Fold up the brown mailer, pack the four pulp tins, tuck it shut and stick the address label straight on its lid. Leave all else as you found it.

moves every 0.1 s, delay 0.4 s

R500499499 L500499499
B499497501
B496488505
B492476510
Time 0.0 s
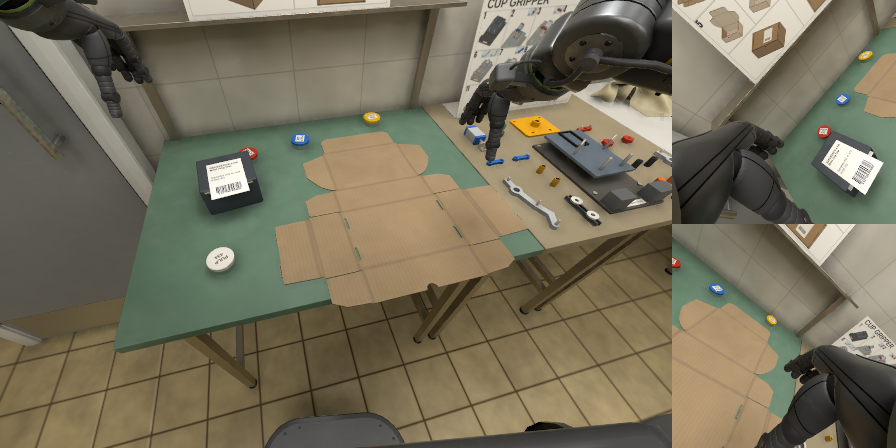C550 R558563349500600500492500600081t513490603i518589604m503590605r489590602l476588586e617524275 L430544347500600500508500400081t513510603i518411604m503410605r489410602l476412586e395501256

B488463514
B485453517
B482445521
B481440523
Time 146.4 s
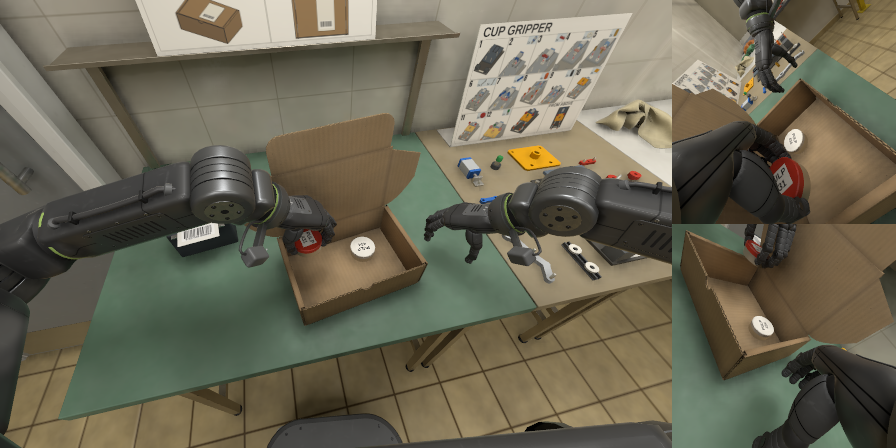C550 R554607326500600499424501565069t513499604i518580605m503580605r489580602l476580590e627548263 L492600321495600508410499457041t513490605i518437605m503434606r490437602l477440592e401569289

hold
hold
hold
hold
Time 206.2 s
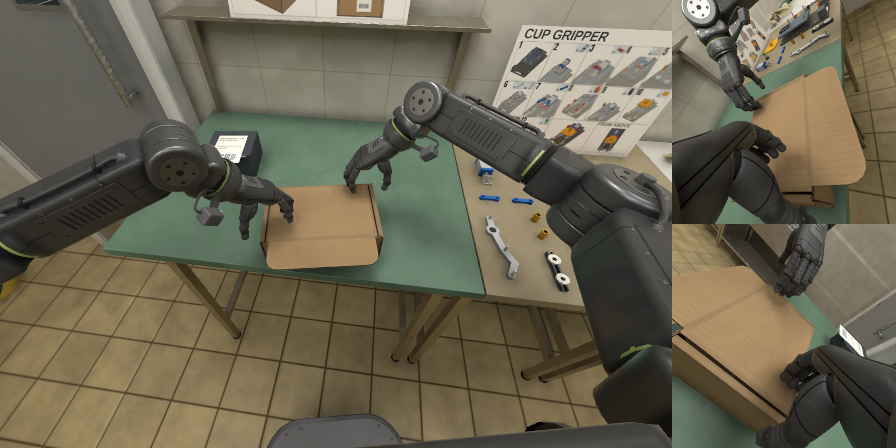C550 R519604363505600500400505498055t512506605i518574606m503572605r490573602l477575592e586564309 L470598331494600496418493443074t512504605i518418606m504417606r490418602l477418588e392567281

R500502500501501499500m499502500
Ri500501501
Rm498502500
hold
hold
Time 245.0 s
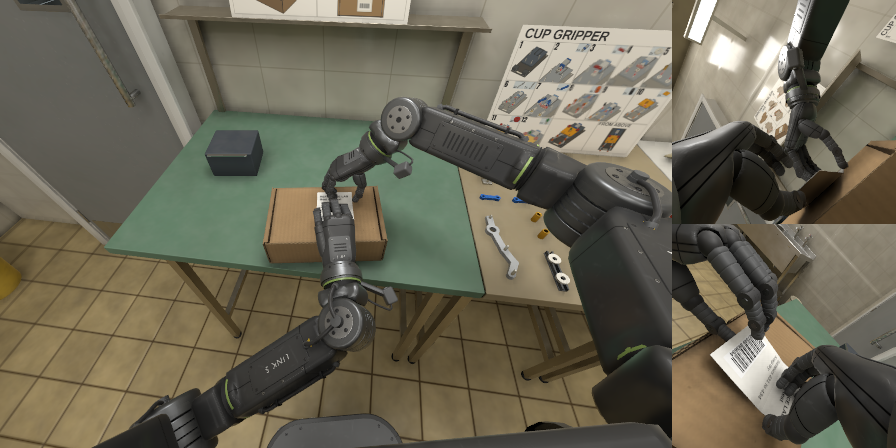C550 R506605355499600500400499500031t513518604i518561605m503561605r490562602l477564592e585563309 L502598335486547587502588453026t513483604i518444605m503444606r490444602l477442592e444624254

L445479500500513496500t500515500i500483500m500483500r500485500l501487499
L438477505501513496500t500516500i500484500m500484500r500484500l501488498e423480500
L437477509501511497500e423474502
L438479512501507498500l500495498e427468501
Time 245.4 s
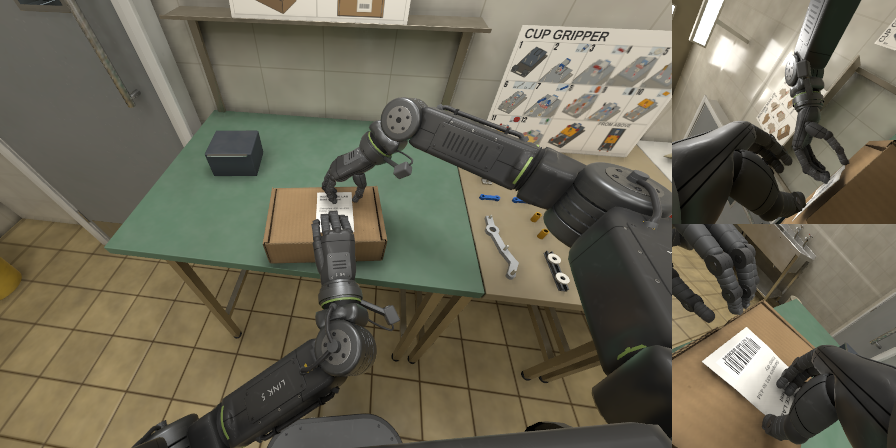C550 R506605356499600501400499500031t513518604i518561605m503561605r490562602l477564592e584563309 L501598327487547587501588452032t512484604i518439606m503439606r490439602l477437592e443626246

L438481515501504499500l499497499e433464499
L438483516500503499500
Ri500500501m500505502 L438483517
L441484517500502500500
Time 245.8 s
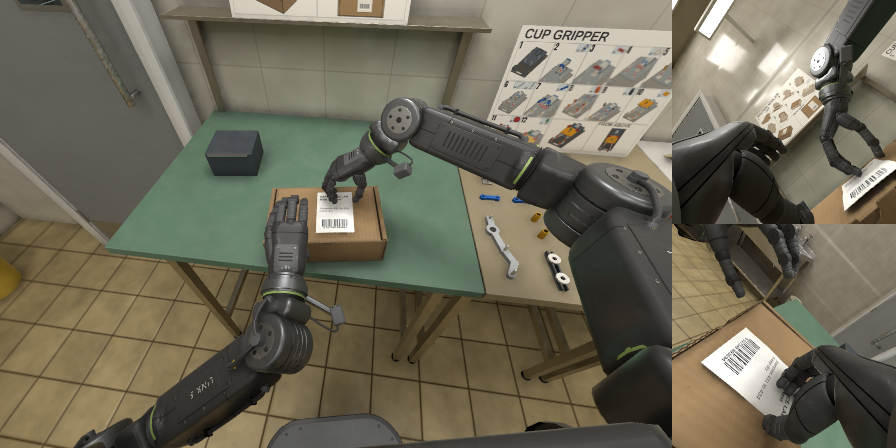C550 R506605356499600501400499500031t513518604i518561605m503561605r490562602l477564592e585563309 L484592328501548588498588452068t512501605i518420606m503420606r490420602l477421590e421621245

L457488512
L476493507
hold
Ri500502500 L498498501
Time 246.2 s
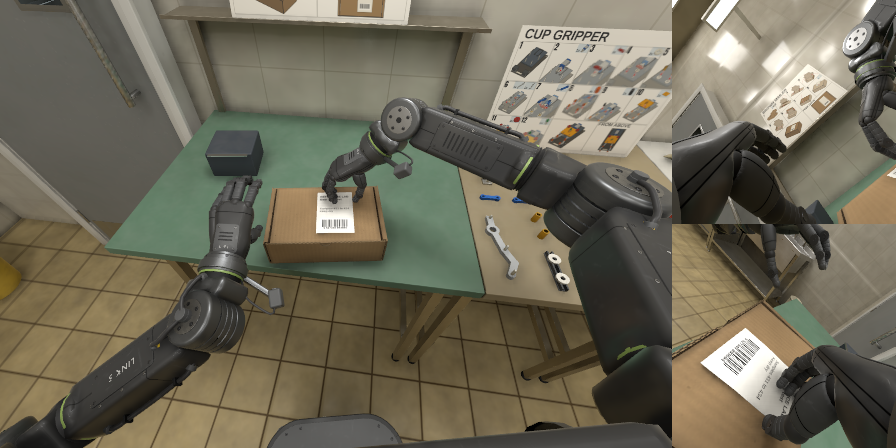C550 R506605356499600501400499500031t513518604i518561605m503560605r490562602l477564592e585563309 L465586333506547588497588453071t512503605i518419606m503419605r490418602l477419589e401609244

hold
hold
hold
Rm499505502
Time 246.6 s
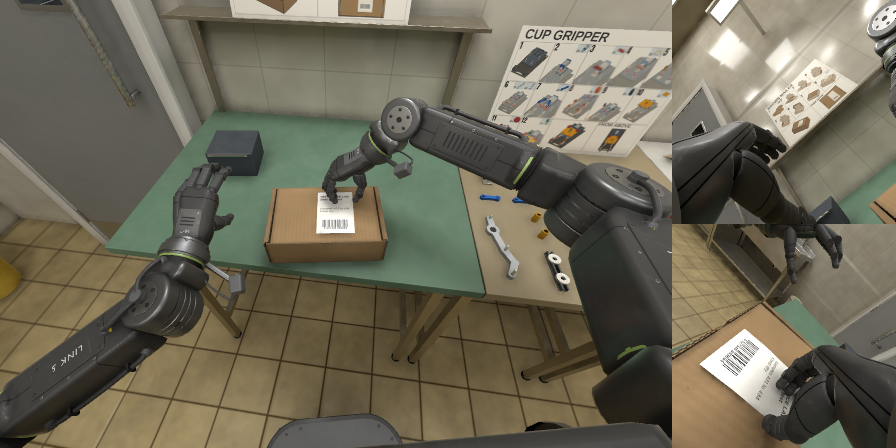C550 R506605356499600501400499500031t513518604i518560606m503561605r490562602l477564592e585563309 L454583336507548588496588453071t512503605i518419606m503419605r490418602l477418589e392601241

hold
L501501500
hold
Ri500502500m500505502
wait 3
